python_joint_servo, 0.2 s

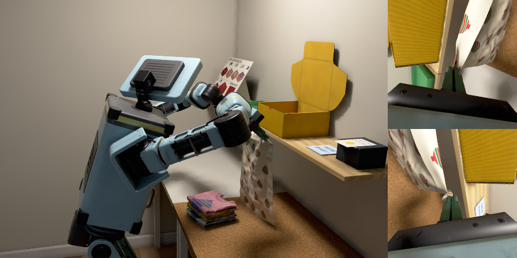R joints 137 33 -96 111 -112 80 -10, 554 -118 1218, 74 0 -67, 67 1 74, 1. L joints 121 37 -77 114 61 -92 -18, 550 144 1222, 74 0 -67, -67 1 -74, 3. Torso joints 468. Base. Camera -94 -1472 1636, 24 94 -25, 97 -24 1
right.servo_j([2.385, 0.583, -1.680, 1.939, -1.949, 1.403, -0.176])
right.gripper.move(0.001)
left.servo_j([2.119, 0.651, -1.351, 1.985, 1.064, -1.604, -0.309])
left.gripper.move(0.003)
torso.move(0.468)
base.move(0.000, 0.000, 0.000)

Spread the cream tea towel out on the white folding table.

right.servo_j([2.413, 0.581, -1.661, 1.931, -1.956, 1.416, -0.188])
right.gripper.move(0.000)
left.servo_j([2.146, 0.647, -1.332, 1.979, 1.055, -1.611, -0.319])
left.gripper.move(0.006)
